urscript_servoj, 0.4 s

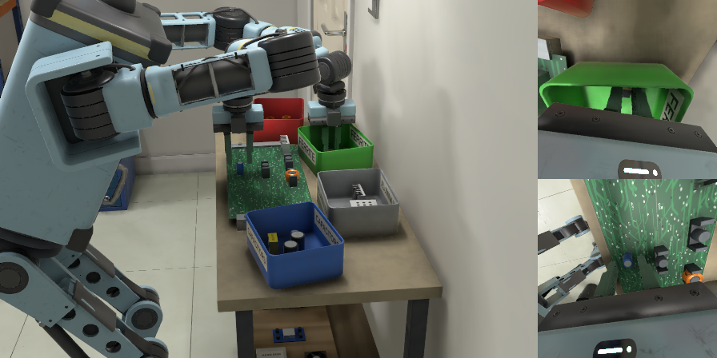R joints 128 8 -106 115 -86 73 22, 347 21 39, -1 -1 -100, 99 -13 -1, 34. L joints 114 20 -98 73 89 -80 -45, 593 112 -3, 1 1 -100, 99 -15 1, 15. Torso joints 396. Base. Camera 129 -1362 660, 18 88 -44, 98 -21 -2
servoj([2.2355, 0.1354, -1.8544, 2.0031, -1.5006, 1.2674, 0.3912]) # right
rq_move(175) # right
servoj([1.9875, 0.3406, -1.7185, 1.2715, 1.5513, -1.3928, -0.7797]) # left
rq_move(219) # left
set_torso([0.396])
set_base([0.000, 0.000, 0.0000])

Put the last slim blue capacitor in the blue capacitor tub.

servoj([2.2006, 0.1277, -1.8869, 1.9964, -1.5513, 1.2420, 0.4028]) # right
rq_move(254) # left
